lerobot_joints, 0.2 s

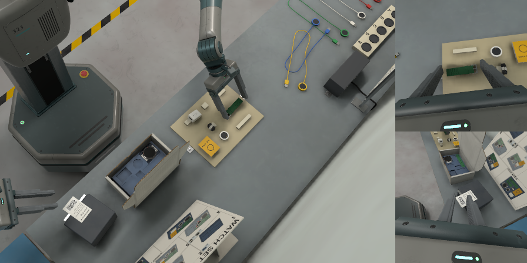R joints 42 52 -3 109 -83 96 -23, 584 -332 165, 34 66 -67, 89 -46 0, 30. L joints 78 55 -77 105 -125 73 55, 735 350 32, 58 3 -81, 5 -100 0, 102. Torso joints 611. Base. Camera 1005 -297 1395, -20 32 -93, 72 69 8
{"right_j1.pos": 42.0, "right_j2.pos": 52.3, "right_j3.pos": -3.5, "right_j4.pos": 109.3, "right_j5.pos": -83.2, "right_j6.pos": 95.8, "right_j7.pos": -23.2, "right_grip.pos": 23, "left_j1.pos": 78.0, "left_j2.pos": 55.4, "left_j3.pos": -77.2, "left_j4.pos": 105.3, "left_j5.pos": -124.9, "left_j6.pos": 72.7, "left_j7.pos": 55.3, "left_grip.pos": 80, "t1.pos": 610.6, "forward.pos": 0.0, "left.pos": 0.0, "turn_left.pos": 0.0}

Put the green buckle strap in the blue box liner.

{"right_j1.pos": 42.0, "right_j2.pos": 52.3, "right_j3.pos": -3.5, "right_j4.pos": 109.3, "right_j5.pos": -83.3, "right_j6.pos": 95.8, "right_j7.pos": -23.3, "right_grip.pos": 23, "left_j1.pos": 77.6, "left_j2.pos": 55.4, "left_j3.pos": -77.3, "left_j4.pos": 105.4, "left_j5.pos": -125.4, "left_j6.pos": 72.4, "left_j7.pos": 55.6, "left_grip.pos": 80, "t1.pos": 610.5, "forward.pos": 0.0, "left.pos": 0.0, "turn_left.pos": 0.0}
